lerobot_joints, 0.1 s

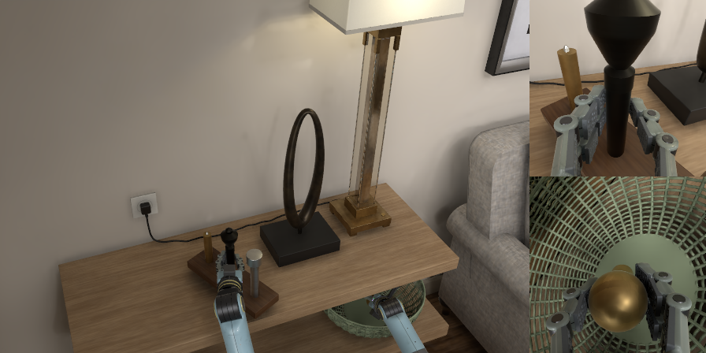R joints 54 9 64 -3 -48 -127, 804 -354 510, 75 -21 -62, -58 -66 -48, 42. L joints 70 -3 94 18 -67 -13, 803 171 895, 93 -34 -17, -34 -94 1, 25. Torso joints 91. Camera -427 570 2100, 75 -31 -58, -38 -93 1
{"right_j1.pos": 53.9, "right_j2.pos": 9.1, "right_j3.pos": 63.8, "right_j4.pos": -3.4, "right_j5.pos": -48.1, "right_j6.pos": -126.7, "right_grip.pos": 40, "left_j1.pos": 70.5, "left_j2.pos": -2.9, "left_j3.pos": 94.2, "left_j4.pos": 18.2, "left_j5.pos": -67.3, "left_j6.pos": -13.3, "left_grip.pos": 24, "t1.pos": 91.5}

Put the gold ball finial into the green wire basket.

{"right_j1.pos": 55.5, "right_j2.pos": 8.5, "right_j3.pos": 60.2, "right_j4.pos": -4.5, "right_j5.pos": -48.1, "right_j6.pos": -133.6, "right_grip.pos": 30, "left_j1.pos": 71.0, "left_j2.pos": -6.5, "left_j3.pos": 92.8, "left_j4.pos": 6.0, "left_j5.pos": -64.3, "left_j6.pos": -8.4, "left_grip.pos": 0, "t1.pos": 92.2}
